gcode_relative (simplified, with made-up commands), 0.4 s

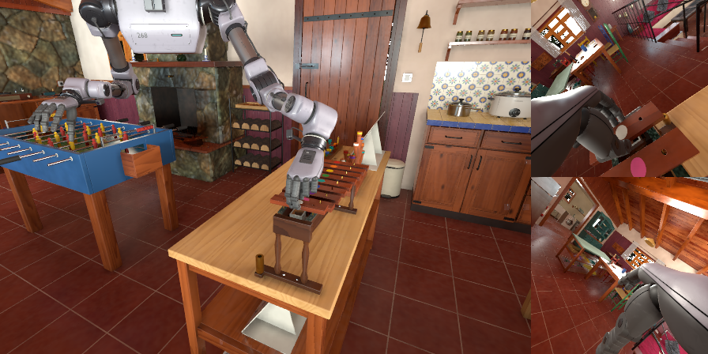R 330 -279 370, 50 -3 -87, 86 9 49, 96, tips 15 -12 123, 26 105 124, 5 106 125, -16 106 122, -40 102 103. L 575 436 238, -1 1 -100, -86 50 2, 29, tips 15 -24 124, 22 -68 125, 5 -68 125, -12 -43 56, -28 -39 51. Base. Camera 1228 326 574, -92 4 -38, 4 100 -1

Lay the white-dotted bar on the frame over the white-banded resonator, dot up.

T2 G91 G1 X-0.4 Y0.3 Z-9.2 A0.0 B0.0 C0.0 S14.5
T2 M100 (thumb) 1.5 0.0 0.1
T2 M100 (little) -0.2 -0.9 0.1
